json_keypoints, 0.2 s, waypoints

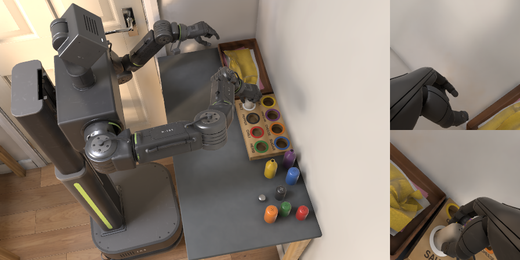R 596 52 61, 5 0 -100, 100 -6 5, 28, tips 12 17 104, 20 56 105, 5 59 106, -9 36 47, -18 35 43. L 508 268 196, 62 -2 -79, -79 3 -62, 17, tips 12 -19 105, 13 -61 106, 5 -36 62, -8 -34 55, -18 -33 50. Base. Camera 257 -789 1311, 7 52 -85, 97 -23 -6
{"right": {"points": [589.2, 52.1, 181.3, 571.7, 53.1, 60.2, 619.5, 50.1, 62.7], "thumb": [12.1, 17.1, 104.5], "index": [19.6, 56.4, 105.2], "middle": [4.5, 58.7, 105.5], "ring": [-8.8, 35.6, 47.2], "little": [-18.3, 35.2, 42.7]}, "left": {"points": [433.8, 270.5, 290.9, 492.9, 268.3, 184.8, 522.3, 267.2, 207.8], "thumb": [12.3, -18.6, 104.9], "index": [12.6, -60.6, 105.6], "middle": [5.5, -36.3, 62.4], "ring": [-8.4, -34.0, 55.3], "little": [-18.1, -32.8, 49.5]}, "base": [0.0, 0.0, 0.000]}

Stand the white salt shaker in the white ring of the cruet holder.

{"right": {"points": [589.1, 52.0, 174.4, 578.9, 52.8, 53.7, 612.1, 50.7, 55.5], "thumb": [13.3, 33.0, 100.7], "index": [18.7, 49.7, 103.5], "middle": [4.5, 49.8, 102.7], "ring": [-9.0, 35.9, 47.2], "little": [-18.0, 35.2, 42.6]}, "left": {"points": [433.8, 270.5, 290.9, 492.9, 268.3, 184.8, 522.3, 267.1, 207.9], "thumb": [12.5, -19.0, 105.0], "index": [12.3, -61.6, 106.1], "middle": [5.4, -36.3, 61.8], "ring": [-8.4, -34.0, 54.7], "little": [-17.7, -32.9, 48.9]}, "base": [0.1, -0.1, 0.000]}
